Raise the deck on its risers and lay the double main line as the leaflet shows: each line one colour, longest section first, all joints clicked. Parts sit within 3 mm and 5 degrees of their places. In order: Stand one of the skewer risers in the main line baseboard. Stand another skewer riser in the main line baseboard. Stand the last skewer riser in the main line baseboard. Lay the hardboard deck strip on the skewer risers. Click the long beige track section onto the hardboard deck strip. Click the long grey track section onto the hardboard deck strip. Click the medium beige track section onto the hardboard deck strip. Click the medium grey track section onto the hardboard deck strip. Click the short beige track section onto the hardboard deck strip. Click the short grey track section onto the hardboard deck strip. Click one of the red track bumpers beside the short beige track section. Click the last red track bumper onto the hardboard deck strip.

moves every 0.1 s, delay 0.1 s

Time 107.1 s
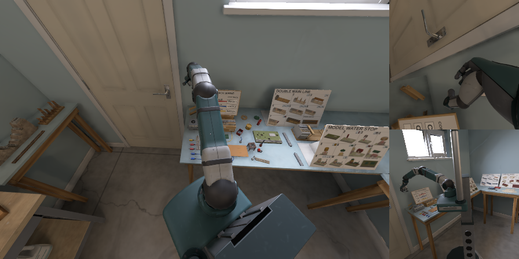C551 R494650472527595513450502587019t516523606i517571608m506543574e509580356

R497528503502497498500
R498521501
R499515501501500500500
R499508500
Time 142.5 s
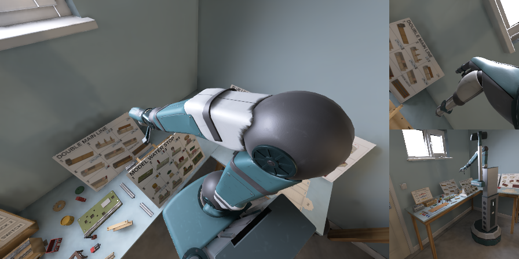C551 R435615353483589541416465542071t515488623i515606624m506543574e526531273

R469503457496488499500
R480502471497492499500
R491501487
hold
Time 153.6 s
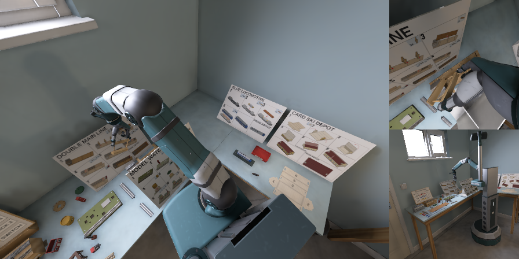C551 R398654354480578441544561566060t515497624i515598625m506544563e466560317

R516502523498518494500
R517503522498518494500
R517503520498518493500
R518503519498518493500
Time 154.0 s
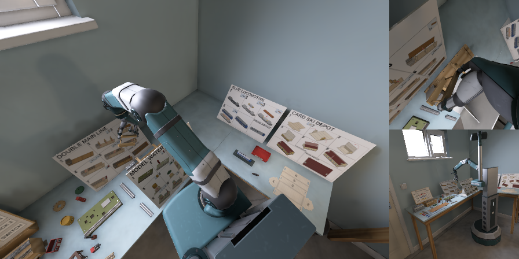C551 R405655364471579446565558549060t515497624i515598625m506544563e467563323

R519503520499518493500
R520504519499517493500
R520504518499517493500
R520504517499517492500
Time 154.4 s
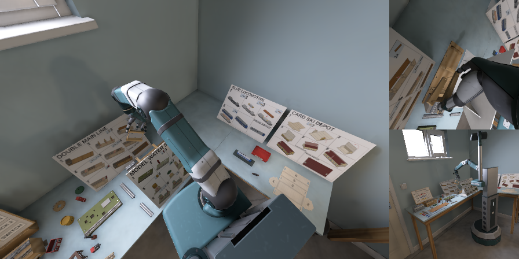C551 R413657373466581452581551528060t515497624i515598625m506544563e469567328

R521505517499518492500
R522506516499517492500
R523506515498517492500
R523507514499517491500
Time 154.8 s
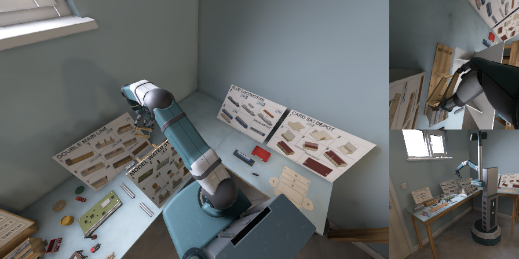C551 R424659382464584461592540502060t515497624i515598625m506544563e472572335

R523508513499517491500
R524509512499517491500
R525510512499517491500
R525511511499517491500
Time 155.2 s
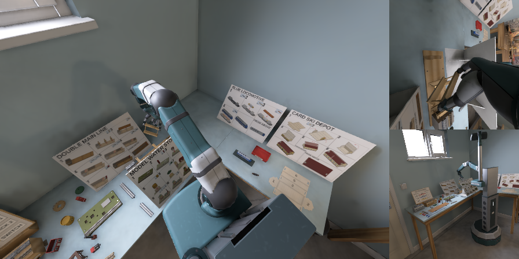C551 R433662387465588467593530480060t515497624i515598625m506544563e474575339

R525513510499516490500
R525515508499516490500
R526519507499516490500
R526522506499516490500
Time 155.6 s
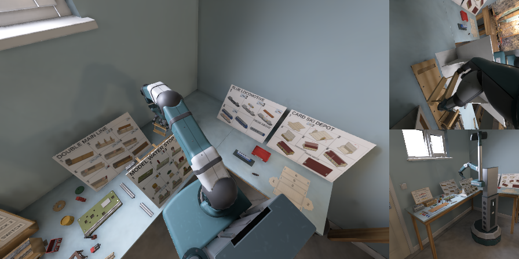C551 R444668392470592474589516457060t515497624i515598625m506544563e477580345

R524526504499514490500
R520529503499511492500
R514529501499508494500
R509527500500505496500
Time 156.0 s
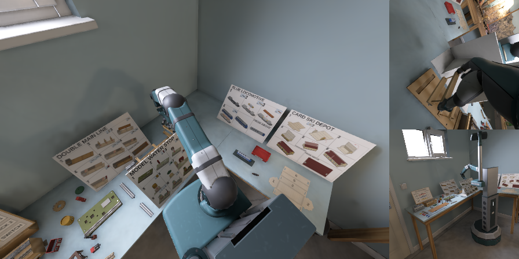C551 R456681394479595477578503438060t515497624i515598625m506544563e481590351

R504521500
R501515500500501499500
R500508500
hold
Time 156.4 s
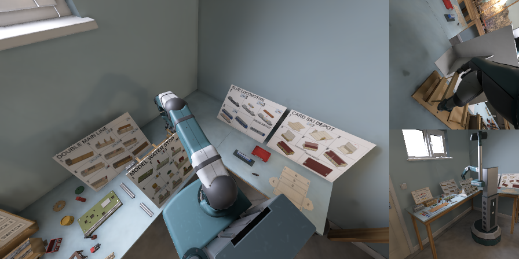C551 R458688394480595478576501435060t515497624i515598625m506544563e480594352

hold
hold
hold
R501504496503500501500
R503508492506501502500
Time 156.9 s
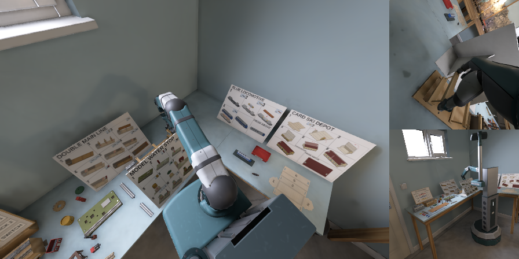C551 R458689394480596478576500435060t515497624i515598625m506544563e480595352

R503507493505501502500
R501503498
R500502501
R501502502
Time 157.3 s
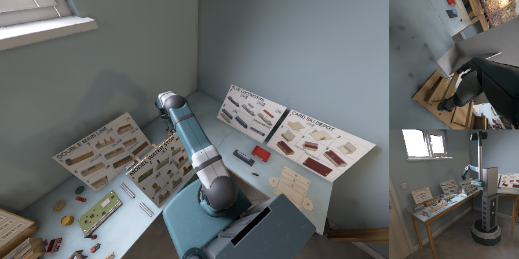C551 R459692392478596484575506434060t515497624i515598625m506544563e481590351

R502502502
R502501502
R502501502t499522502i501482503m500501500
R502501501499500500500
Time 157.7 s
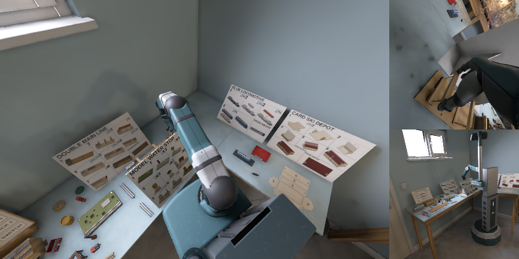C551 R459693393478596484575506434060t515497624i515598625m506544563e481591352

R502501501
R502502501
R502502500500500501500
R502501500t502521501
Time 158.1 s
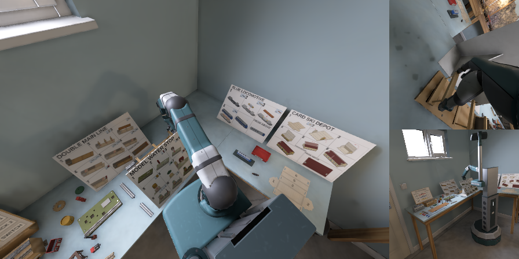C551 R460693393478596483575506434060t514497625i515600625m506545563e482592352

R502501500
hold
R500502500498500499500
R499502501497500498500
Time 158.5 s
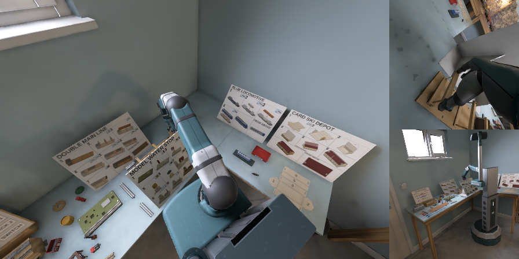C551 R461694393477596483575506434060t515497625i515600625m506545563e482592352

R498502502496500498500
R498502503
R499501502498500499500
hold
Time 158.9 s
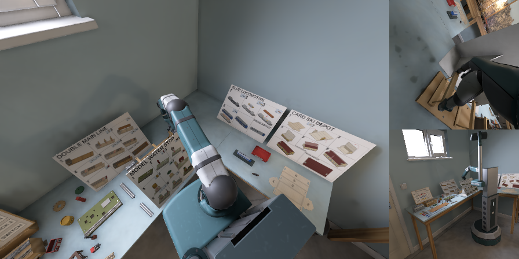C551 R460695394479595479575501434060t515497624i515600626m506545563e481597353

hold
R499500500
hold
hold
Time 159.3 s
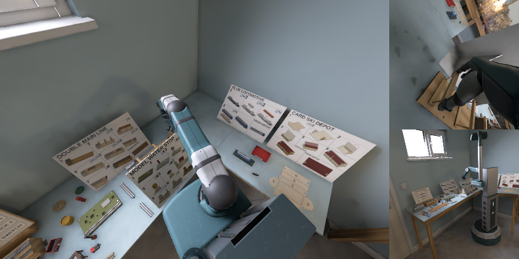C551 R460695394480595478575500434060t515497624i515600626m506545563e481598354

R499500499t503522501i500481502
R498501498501500500500
R497501497
R497501496
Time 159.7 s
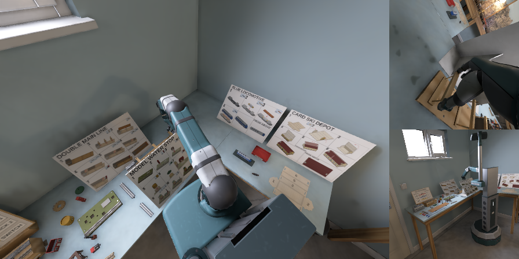C551 R459695394480596478575501434060t516497625i515599625m506545563e481598353

R497501496501500499500
R498501496
R498501497
R499501497t500521501
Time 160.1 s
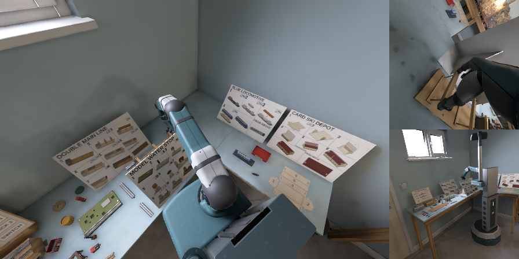C551 R458695392481596479575501434060t517497625i515599625m506545563e480597353

hold
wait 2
Rt500511501i500491502
R500500500t501500500i500499500
Rt500498500i500502500
